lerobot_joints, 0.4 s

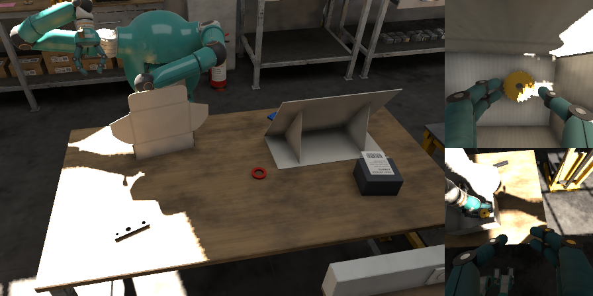R joints 113 97 -30 135 -75 102 -20, 401 -260 260, 57 0 -82, -1 -100 0, 36, tips 0 -27 145, 12 26 147, -12 26 147. L joints 128 28 -87 71 -83 80 -10, 570 -70 29, 14 -2 -99, 15 -99 4, 60, tips 0 40 145, 12 -38 147, -12 -37 147. Torso joints 371. Base. Camera 1646 15 902, -74 13 -66, 18 98 0
{"right_j1.pos": 113.0, "right_j2.pos": 97.3, "right_j3.pos": -29.7, "right_j4.pos": 135.3, "right_j5.pos": -75.3, "right_j6.pos": 102.5, "right_j7.pos": -19.5, "right_grip.pos": 29, "right_thumb_x.pos": 0.0, "right_thumb_y.pos": -27.1, "right_thumb_z.pos": 145.1, "right_index_x.pos": 11.5, "right_index_y.pos": 26.2, "right_index_z.pos": 146.5, "right_middle_x.pos": -11.5, "right_middle_y.pos": 25.9, "right_middle_z.pos": 147.0, "left_j1.pos": 127.9, "left_j2.pos": 27.7, "left_j3.pos": -87.0, "left_j4.pos": 71.1, "left_j5.pos": -82.9, "left_j6.pos": 80.0, "left_j7.pos": -10.4, "left_grip.pos": 48, "left_thumb_x.pos": 0.0, "left_thumb_y.pos": 40.3, "left_thumb_z.pos": 145.2, "left_index_x.pos": 11.5, "left_index_y.pos": -37.7, "left_index_z.pos": 146.5, "left_middle_x.pos": -11.5, "left_middle_y.pos": -36.6, "left_middle_z.pos": 146.8, "t1.pos": 371.1, "forward.pos": 0.0, "left.pos": 0.0, "turn_left.pos": 0.0}

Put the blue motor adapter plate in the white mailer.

{"right_j1.pos": 113.4, "right_j2.pos": 97.1, "right_j3.pos": -29.6, "right_j4.pos": 135.1, "right_j5.pos": -75.2, "right_j6.pos": 102.9, "right_j7.pos": -19.5, "right_grip.pos": 29, "right_thumb_x.pos": 0.0, "right_thumb_y.pos": -27.7, "right_thumb_z.pos": 145.0, "right_index_x.pos": 11.5, "right_index_y.pos": 26.6, "right_index_z.pos": 147.0, "right_middle_x.pos": -11.5, "right_middle_y.pos": 26.0, "right_middle_z.pos": 147.0, "left_j1.pos": 135.5, "left_j2.pos": 30.4, "left_j3.pos": -84.9, "left_j4.pos": 71.0, "left_j5.pos": -76.8, "left_j6.pos": 86.1, "left_j7.pos": -11.7, "left_grip.pos": 60, "left_thumb_x.pos": 0.0, "left_thumb_y.pos": 47.6, "left_thumb_z.pos": 145.2, "left_index_x.pos": 11.5, "left_index_y.pos": -45.3, "left_index_z.pos": 146.4, "left_middle_x.pos": -11.5, "left_middle_y.pos": -46.4, "left_middle_z.pos": 146.6, "t1.pos": 369.7, "forward.pos": 0.2, "left.pos": 0.0, "turn_left.pos": 0.0}
